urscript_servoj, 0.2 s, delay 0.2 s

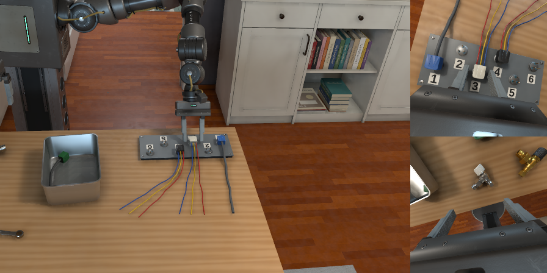R joints 142 -12 -130 98 -31 44 -155, 455 38 182, 0 0 -100, 0 -100 0, 110. L joints 11 109 -40 109 -29 -1 110, 417 641 35, 50 4 -87, 8 -100 0, 44. Torso joints 610. Camera 1601 541 913, -80 9 -59, 6 100 8
servoj([2.4743, -0.2059, -2.2708, 1.7108, -0.5363, 0.7599, -2.7049]) # right
rq_move(0) # right
servoj([0.1848, 1.9032, -0.6974, 1.8994, -0.5044, -0.0179, 1.9154]) # left
rq_move(153) # left
set_torso([0.610])

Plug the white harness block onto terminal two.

servoj([0.1858, 1.9040, -0.6996, 1.8994, -0.5030, -0.0172, 1.9153]) # left
rq_move(246) # left
